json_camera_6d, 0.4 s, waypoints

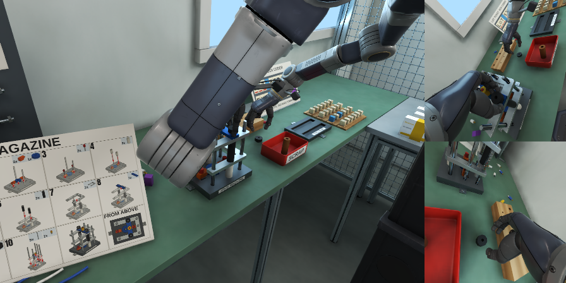R 191 -60 1170, -5 85 52, -99 4 -17, 43, tips 15 18 124, 24 76 126, 6 76 125, -10 40 66, -21 39 60. L 63 -39 853, -4 85 53, 7 53 -85, 28, tips 14 -25 125, 24 -67 125, 7 -68 126, -10 -40 66, -22 -39 59. Base. Camera 608, 5 -85 -52
{"right": {"position": [0.191, -0.060, 1.170], "rotation": [0.161, 0.517, -0.840, -0.986, 0.039, -0.165], "gripper": 0.043, "thumb": [0.015, 0.018, 0.124], "index": [0.024, 0.076, 0.126], "middle": [0.006, 0.076, 0.125], "ring": [-0.010, 0.040, 0.066], "little": [-0.021, 0.039, 0.060]}, "left": {"position": [0.063, -0.039, 0.853], "rotation": [0.997, -0.006, 0.082, 0.073, 0.526, -0.847], "gripper": 0.028, "thumb": [0.014, -0.025, 0.125], "index": [0.024, -0.067, 0.125], "middle": [0.007, -0.068, 0.126], "ring": [-0.010, -0.040, 0.066], "little": [-0.022, -0.039, 0.059]}, "base": [0.000, 0.000, 0.000]}

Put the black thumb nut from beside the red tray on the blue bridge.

{"right": {"position": [0.190, -0.059, 1.171], "rotation": [0.161, 0.517, -0.841, -0.985, 0.039, -0.165], "gripper": 0.043, "thumb": [0.015, 0.017, 0.124], "index": [0.024, 0.076, 0.126], "middle": [0.006, 0.076, 0.125], "ring": [-0.010, 0.040, 0.066], "little": [-0.021, 0.040, 0.059]}, "left": {"position": [0.063, -0.037, 0.853], "rotation": [0.950, 0.198, -0.241, -0.308, 0.477, -0.823], "gripper": 0.011, "thumb": [0.016, -0.037, 0.122], "index": [0.023, -0.062, 0.124], "middle": [0.007, -0.063, 0.124], "ring": [-0.010, -0.040, 0.063], "little": [-0.021, -0.039, 0.058]}, "base": [0.000, 0.000, 0.000]}
